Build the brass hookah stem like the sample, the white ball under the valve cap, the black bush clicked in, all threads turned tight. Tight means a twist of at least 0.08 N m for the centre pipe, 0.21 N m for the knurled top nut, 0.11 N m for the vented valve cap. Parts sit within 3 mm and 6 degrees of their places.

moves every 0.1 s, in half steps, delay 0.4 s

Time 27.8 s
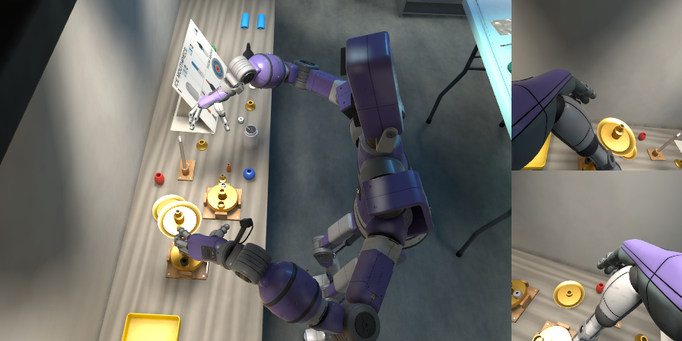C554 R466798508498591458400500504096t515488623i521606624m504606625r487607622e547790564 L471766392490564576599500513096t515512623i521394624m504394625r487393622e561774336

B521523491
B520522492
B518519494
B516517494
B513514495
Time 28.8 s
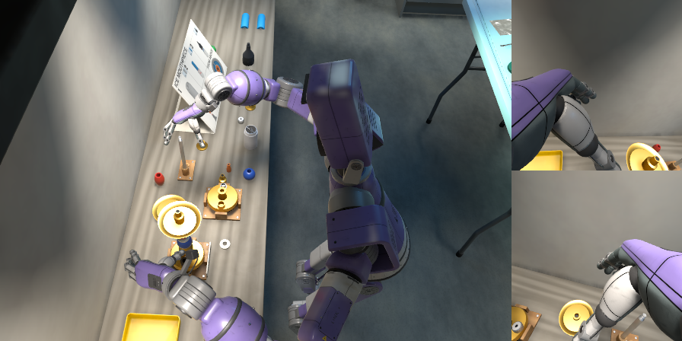C554 R447799491496591458401500511096t515488623i521606624m504606625r487607622e532790542 L445766375495564576600500507096t515512623i521394624m504394625r487393622e532774313

hold
hold
hold
hold
hold
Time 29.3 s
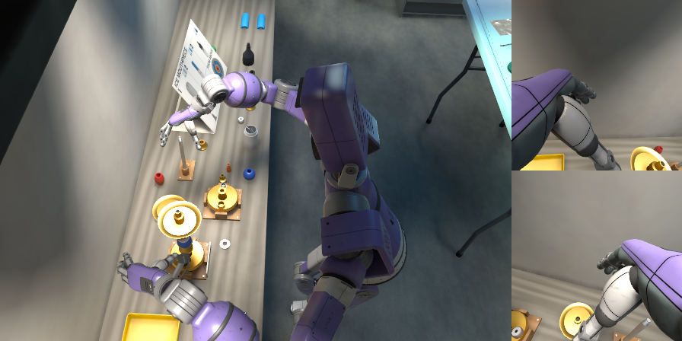C554 R445799489495591458401500511096t515488623i521606624m504606625r487607622e530790540 L442766373495564576600500506096t515512623i521394624m504394625r487393622e528774311

hold
hold
hold
hold
Ri499500500m500490500r500497501
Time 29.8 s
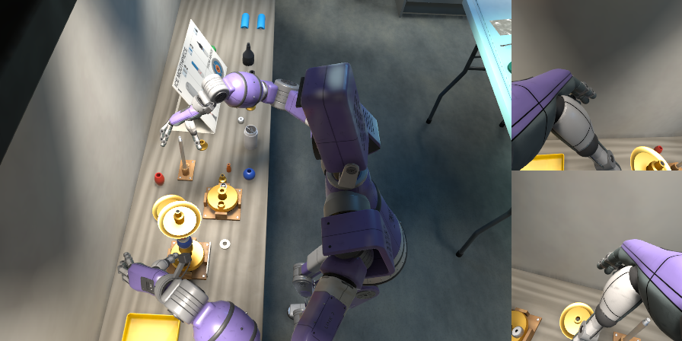C554 R445798489495591458401500511096t515488623i521606624m504606625r487607622e530790540 L442766374495564576600500506096t515512623i521394624m504394625r487393622e528774311

Ri497500500m500465493r500476499
Ri495500500m501445471r501442481
Ri495500500m502450457r502439455
Rm502472461r503460449
Rm501491478
Rr501499488
Rm500500494r500500494
